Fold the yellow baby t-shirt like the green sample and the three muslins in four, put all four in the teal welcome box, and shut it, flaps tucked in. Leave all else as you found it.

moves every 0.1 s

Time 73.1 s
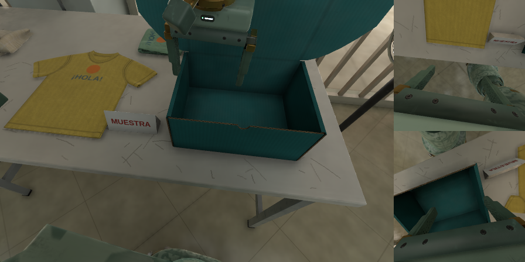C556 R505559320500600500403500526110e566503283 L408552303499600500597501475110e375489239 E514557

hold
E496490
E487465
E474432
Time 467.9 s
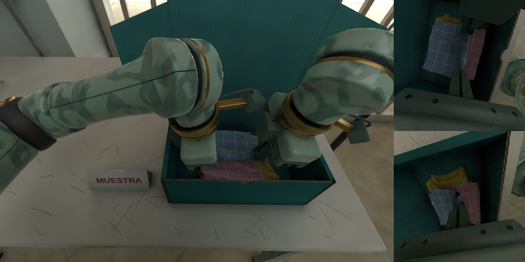C550 R531582301483597515499514401003e611521281 L505582301521597514499514401003e428556301 E500550

R499508491494500500500 L500509491494500500500
R500506493495500500500 L500506492495500500500
R500504495497500500500 L500503495497500500500
L500501497
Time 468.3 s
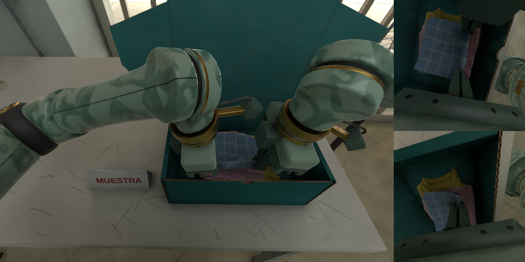C550 R531585298483598508498507400003e611523282 L506585298521598507499508400003e428558300 E500550

hold
hold
R500500499
hold
R500499499500500500510 L500500500500500500510
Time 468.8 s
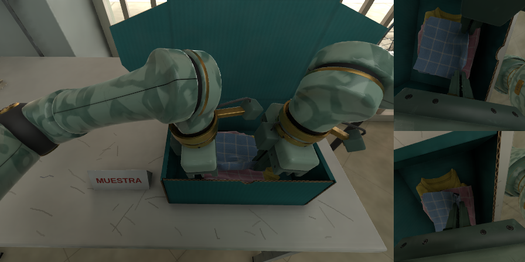C550 R531585297483598508499507400004e611523282 L505585298521598507499507400005e428558300 E500550

R500499499500500500506 L500500499500500500507
R500499499500500500511 L500500498500500500511
R500500497 L500499497
R500500495499500500517 L500499496499500500500
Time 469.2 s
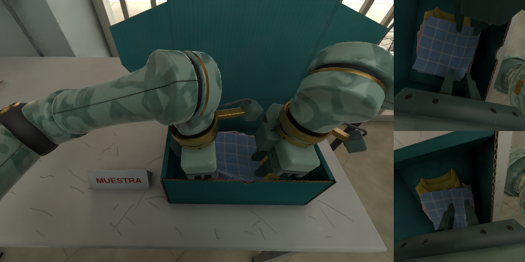C550 R531585297483598507499507400025e611523282 L505585297521598507499507400024e428558300 E500550

R500499493497500500500 L499499493497500500500
R500498492496500500500 L499499491496500500500
R499497492496500500500 L500498492496501500500
R500496493496499500500 L500495493496501500503
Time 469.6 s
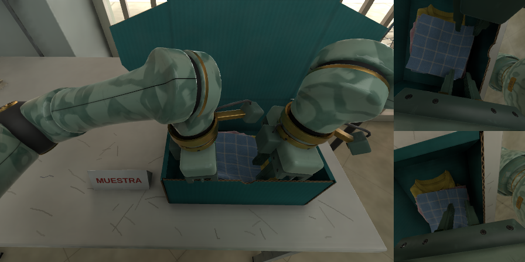C550 R531584293483598502499502400025e611523282 L505584294521598501498501400024e428558300 E500550

R501490496 L499489496
R501483498499500500500 L499483498e501487504
R501475499 L498476499e501481505
R503471499 L497472500e500475505
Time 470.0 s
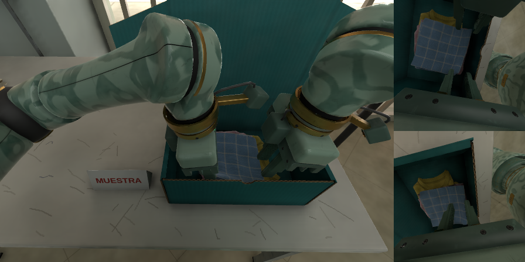C550 R531575293483598500499500400025e611520280 L505575293521598500498500400027e428551302 E500550

R504472500500497500500 L496472500500500501500e499473504
R504476500500494499503 L495476500e498476502
R507479501500490498500 L490479502499500502500e493478500
R510480502500487497500 L485480503499500503500e489479499
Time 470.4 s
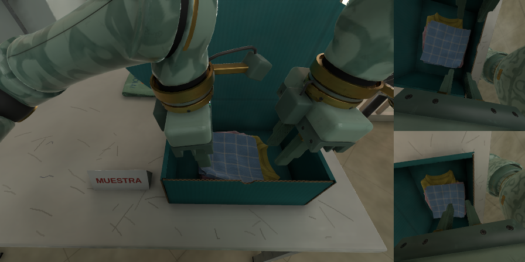C550 R534565293484599498511500401028e612514278 L501565294519598499498499400027e426541303 E500550

R513482504501486497500 L479482504
R516483505501485497500 L475483505500500502503
R518484505500485496500 L471484507500500503500
R520485506500486496500 L469485507500500503500
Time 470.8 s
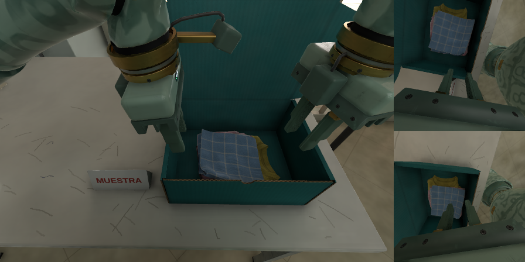C550 R541558296489599496533500405028e614510274 L490558297516599499498499400030e417533301 E500550

R517488506501489498500 L474489505500500502500e479492493
R512493504501493498500 L481493504500500502500
R507497502 L490497502
R502498500500499499500 L497499500
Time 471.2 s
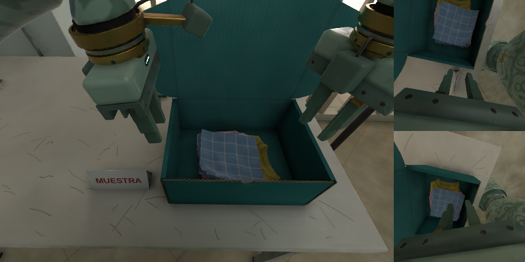C550 R546555297492600496541500409028e616509271 L483555298514599499498499400030e409530298 E500550

R500499499
hold
hold
B500504500
B500510500
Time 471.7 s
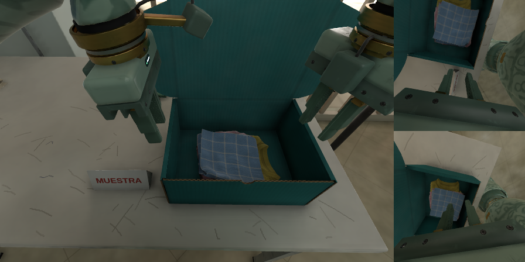C550 R546555297492600496541500409028e615509271 L483555298514599499498499400030e409530298 E500550

B500518500
B500525500
B500532500
B500539500
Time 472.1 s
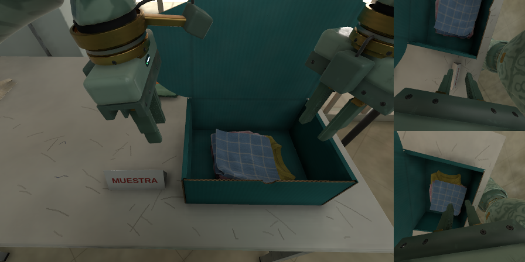C550 R546555297492600496541500409028e615509271 L483555298514599499498499400030e409530298 E500550

B501545500
B501551500
B500556500
B500560500
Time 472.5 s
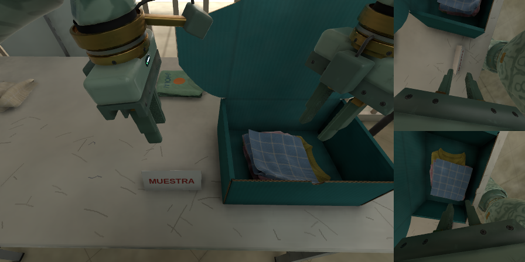C550 R546555297492600496541500409028e615509271 L483555298514599499498499400030e409530298 E500550

B500563500
B500566500
B501568500
B501568500
